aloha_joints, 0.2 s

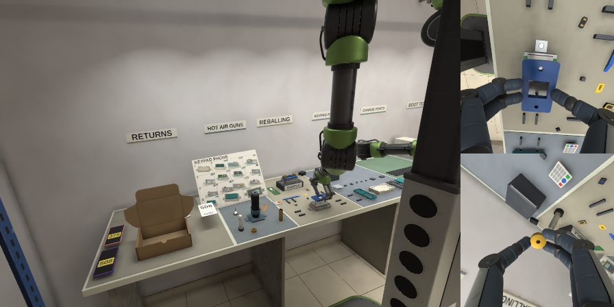R joints -12 -22 100 -89 -39 -51, 495 -226 985, 74 0 -68, -48 71 -52, 16, tips 0 -17 145, 12 16 146, -12 15 146. L joints -44 -6 80 -36 -50 -118, 378 0 843, 0 1 -100, 100 -1 0, 38, tips 0 27 129, 12 -28 131, -12 -28 131. Torso joints 830. Base. Camera -428 755 1411, 91 -30 -28, -32 -94 -7
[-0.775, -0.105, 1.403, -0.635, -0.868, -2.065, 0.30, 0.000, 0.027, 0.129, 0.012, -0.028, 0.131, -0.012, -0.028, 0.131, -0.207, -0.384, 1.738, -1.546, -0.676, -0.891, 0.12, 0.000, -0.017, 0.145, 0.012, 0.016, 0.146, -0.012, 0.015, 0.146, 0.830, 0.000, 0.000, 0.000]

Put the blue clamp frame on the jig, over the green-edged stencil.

[-0.772, -0.104, 1.396, -0.636, -0.860, -2.063, 0.18, 0.000, 0.023, 0.127, 0.012, -0.024, 0.130, -0.012, -0.024, 0.130, -0.207, -0.384, 1.738, -1.545, -0.676, -0.891, 0.00, 0.000, -0.008, 0.141, 0.012, 0.009, 0.144, -0.012, 0.007, 0.143, 0.830, 0.000, 0.000, 0.000]
